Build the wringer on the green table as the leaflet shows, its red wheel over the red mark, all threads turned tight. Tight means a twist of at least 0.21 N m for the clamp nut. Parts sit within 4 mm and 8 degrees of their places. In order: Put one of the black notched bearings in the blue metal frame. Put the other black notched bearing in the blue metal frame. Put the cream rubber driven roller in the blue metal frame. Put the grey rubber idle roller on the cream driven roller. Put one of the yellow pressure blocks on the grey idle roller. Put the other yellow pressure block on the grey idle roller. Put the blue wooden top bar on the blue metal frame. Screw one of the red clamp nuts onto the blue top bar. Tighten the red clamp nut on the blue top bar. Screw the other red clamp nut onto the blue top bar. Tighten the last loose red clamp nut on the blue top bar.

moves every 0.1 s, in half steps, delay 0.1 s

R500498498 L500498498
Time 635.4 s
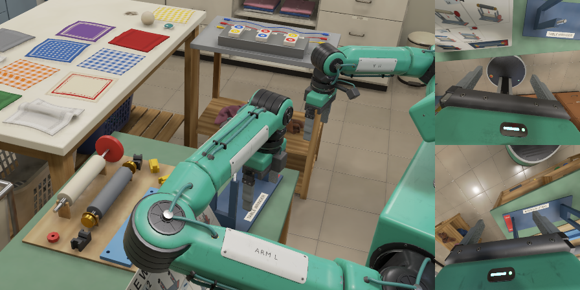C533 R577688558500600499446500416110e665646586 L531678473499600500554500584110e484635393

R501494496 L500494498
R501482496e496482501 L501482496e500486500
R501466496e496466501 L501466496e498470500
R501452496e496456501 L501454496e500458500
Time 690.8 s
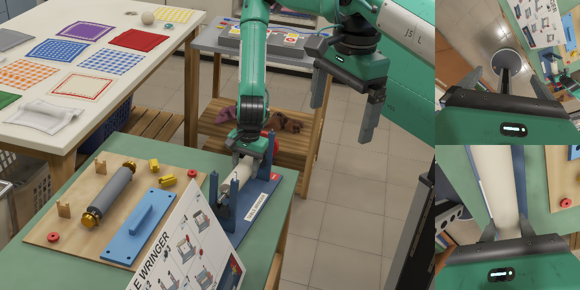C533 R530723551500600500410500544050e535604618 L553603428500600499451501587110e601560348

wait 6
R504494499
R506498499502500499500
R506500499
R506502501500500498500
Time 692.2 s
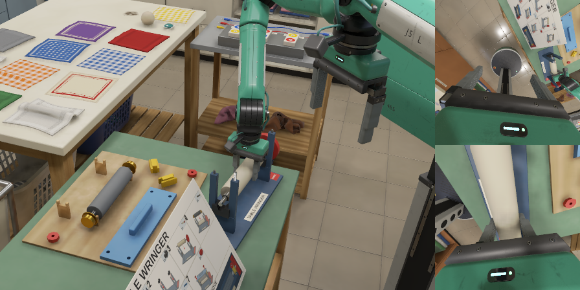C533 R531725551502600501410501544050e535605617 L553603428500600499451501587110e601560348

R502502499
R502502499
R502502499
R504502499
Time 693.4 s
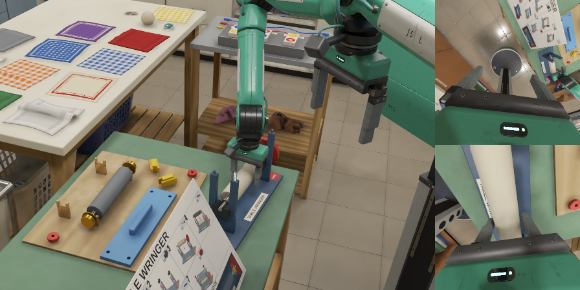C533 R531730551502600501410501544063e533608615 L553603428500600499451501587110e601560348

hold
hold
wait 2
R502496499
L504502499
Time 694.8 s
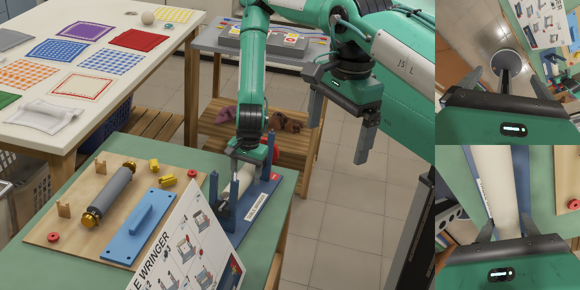C533 R531729551502600501410501544063e536611619 L553614428500600499451501587110e601570348

R502498499e516520512 L504538499e498542501
Re514518510 L502536499e498538500
Re512518509 L502532499e498536500
Re512516509 L504530499e500532502
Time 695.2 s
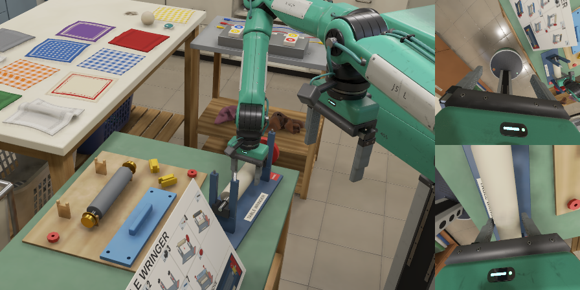C533 R531729551502600501410501544063e539615622 L553623428500600499451501587110e601578348

R502500499e509514506 L504524499e500526502
Re507512504 L504518499e498522501
L502512500
hold
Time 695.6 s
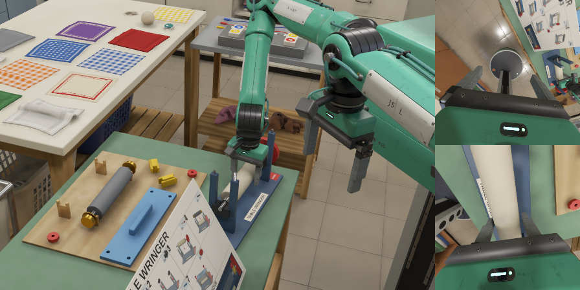C533 R531729551502600501410501544063e542617623 L553628428500600499451501587110e601584348

hold
R504500501 L504500499
hold
hold
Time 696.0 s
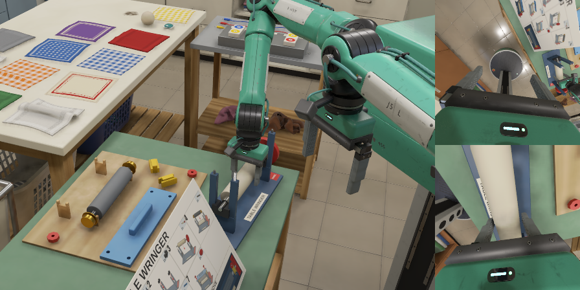C533 R531729551502600501410501544063e542617623 L553628428500600499451501587110e601585348

R502482499
R500462498
R488438497
R470426495500498500500
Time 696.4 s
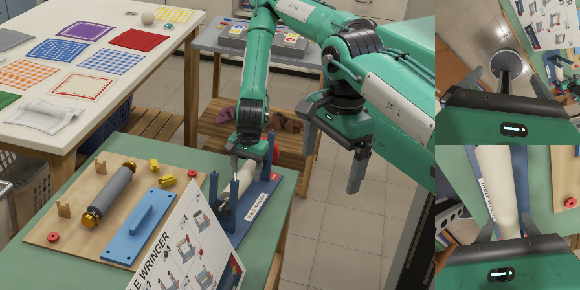C533 R530724551502600501410501544063e544615624 L553628428500600499451501587110e601585348

R438442493500496500500
R410468488500496500512
R388490485500496500500
R378504485500494502500
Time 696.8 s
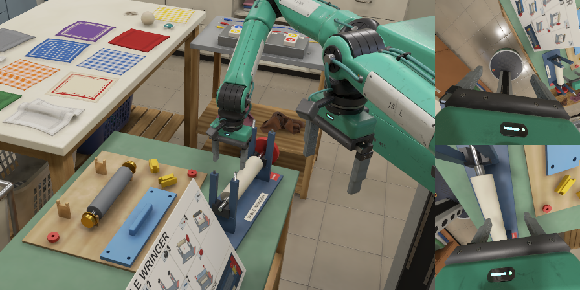C533 R514714549502600501409501542075e545613625 L553628428500600499451501587110e601585348

R376508484500494502500
R376508484500494502500
R374508484500494502500
R374508484500494502500e437532446
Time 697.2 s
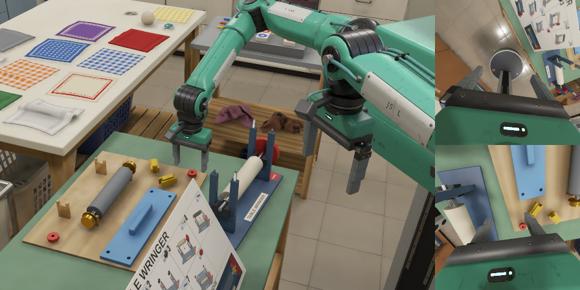C533 R486716546502600501407501538075e534622618 L553628428500600499451501587110e601585348

R374510484500494502500e437532439
R372508485500494502500e441536436
R378510487501494502500e439534428
R378508485501494504500
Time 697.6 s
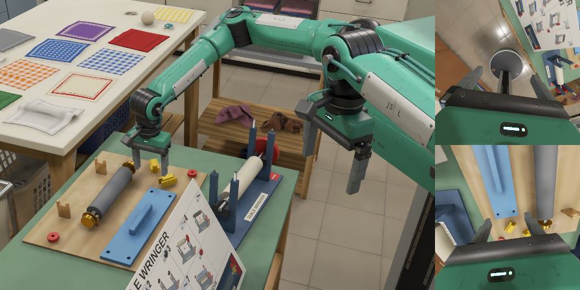C533 R458719543502600500406502534075e521629606 L553628428500600499451501587110e601585348

R388508485499494504500
R402508488500494502500
R430514493
R458520496501498502500
